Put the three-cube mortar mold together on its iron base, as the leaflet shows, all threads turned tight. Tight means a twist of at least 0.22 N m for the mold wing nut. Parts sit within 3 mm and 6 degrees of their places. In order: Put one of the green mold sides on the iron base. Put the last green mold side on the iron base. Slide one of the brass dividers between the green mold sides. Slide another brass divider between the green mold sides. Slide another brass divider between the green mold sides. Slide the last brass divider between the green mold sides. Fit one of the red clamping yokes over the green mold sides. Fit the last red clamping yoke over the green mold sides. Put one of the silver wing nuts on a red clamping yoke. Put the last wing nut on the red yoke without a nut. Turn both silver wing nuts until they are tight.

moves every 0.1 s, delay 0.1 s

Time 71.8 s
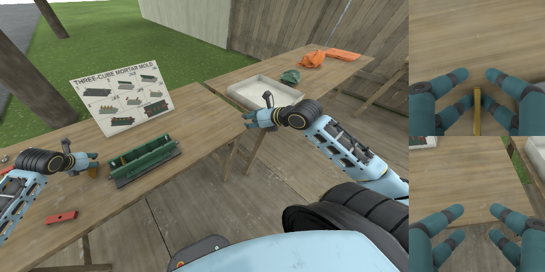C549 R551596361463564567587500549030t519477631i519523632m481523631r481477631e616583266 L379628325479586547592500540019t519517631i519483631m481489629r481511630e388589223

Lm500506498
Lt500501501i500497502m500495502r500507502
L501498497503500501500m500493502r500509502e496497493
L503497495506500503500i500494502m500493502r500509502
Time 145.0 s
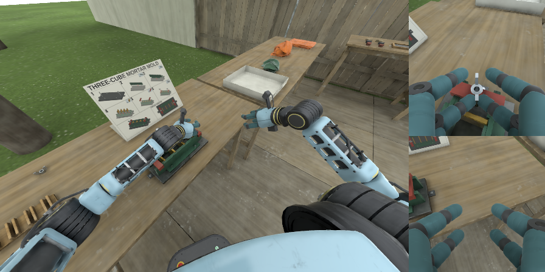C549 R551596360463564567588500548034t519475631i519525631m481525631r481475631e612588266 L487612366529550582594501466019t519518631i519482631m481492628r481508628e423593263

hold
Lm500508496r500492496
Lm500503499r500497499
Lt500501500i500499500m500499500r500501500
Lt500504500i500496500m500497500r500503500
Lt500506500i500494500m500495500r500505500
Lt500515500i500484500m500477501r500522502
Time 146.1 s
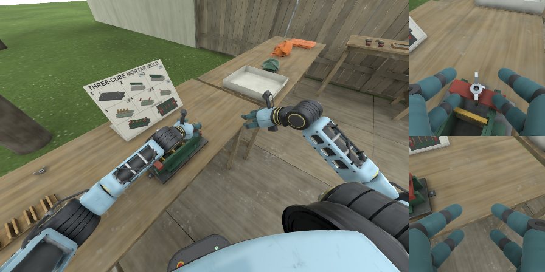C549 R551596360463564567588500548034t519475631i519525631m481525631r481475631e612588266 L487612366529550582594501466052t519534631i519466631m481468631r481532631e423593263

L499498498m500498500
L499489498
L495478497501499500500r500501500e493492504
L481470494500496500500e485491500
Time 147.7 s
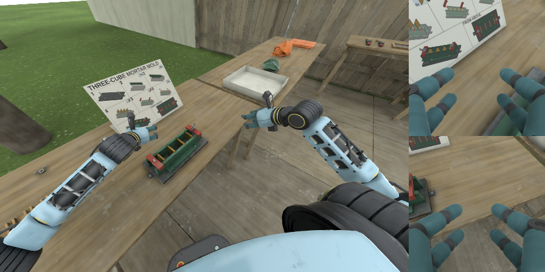C549 R551596360463564567588500548034t519475631i519525631m481525631r481475631e613588266 L433607352492554584600500510054t519535631i519465631m481466631r481535631e397592241

L429509479498483500500e481494471
L429509480498483500500e483493473
L429509480499482500500e485492475
L429510480499482500500e486491476
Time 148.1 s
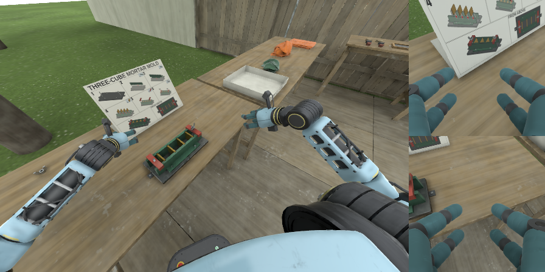C549 R551596360463564567588500548034t519475631i519525631m481525631r481475631e613588266 L411610346477556580596500527054t519535631i519465631m481466631r481535631e392590232

L429509480499482500500e487491478
L430509480498483500500e489491481
L429509480498483499500e490491483
L429509480498483499500e492492485
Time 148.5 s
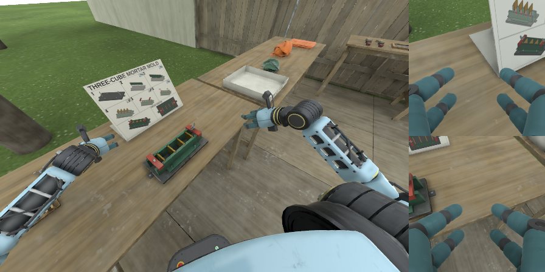C549 R551596360463564567588500548034t519475631i519525631m481525631r481475631e613588266 L389613340463557574590500544054t519535631i519465631m481466631r481535631e388587225

L429509480499482499500e493492488
L429509480499482499500e494492491
L430509480499482500500e495493494
L429509480499483500500e496494497
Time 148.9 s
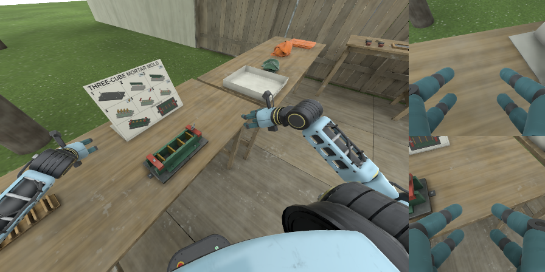C549 R551595360463564567588500548034t519475631i519525631m481525631r481475631e613588266 L366616334451558565580500560054t519535631i519465631m481466631r481535631e386585222

L429509480499483499500e497495500
L429509480499483499500e499497503
L430508481499483499500e500497508
L434508482499484499500e501498512
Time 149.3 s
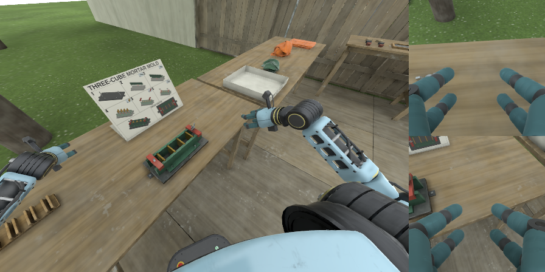C549 R551595360463564567588500548034t519475631i519525631m481525631r481475631e613588266 L344619328441560555568500573054t519535631i519465631m481466631r481535631e385583222

L440508483499485499500e501497514
L450506486499487499500
L460505488499490500500
L475503492500493500500
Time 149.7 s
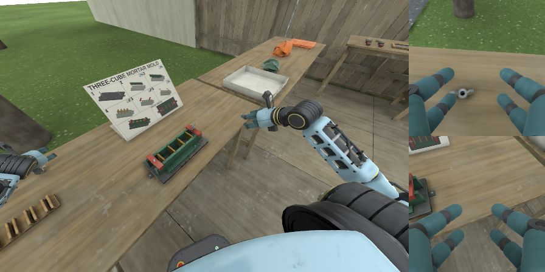C549 R551595360463564567588500548034t519475631i519525631m481525631r481475631e613588266 L326621323435561544556500583054t519535631i519465631m481466631r481535631e385583226

hold
hold
L499500499
hold
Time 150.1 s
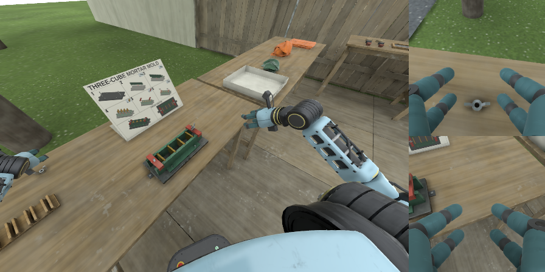C549 R551595360463564567588500548034t519475631i519525631m481525631r481475631e613588266 L321622321433561541552500585054t519535631i519465631m481466631r481535631e386583228

hold
L501504500
L502509500500499500500
L502517500
L503521500500498500500
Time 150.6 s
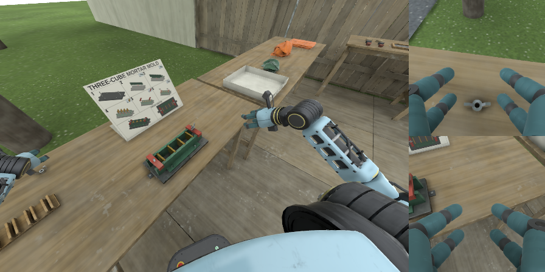C549 R551595360463564567588500548034t519475631i519525631m481525631r481475631e613588266 L321624322432561541551500586054t519535631i519465631m481466631r481535631e386583228

L502521500
L501518499
L501512499
hold
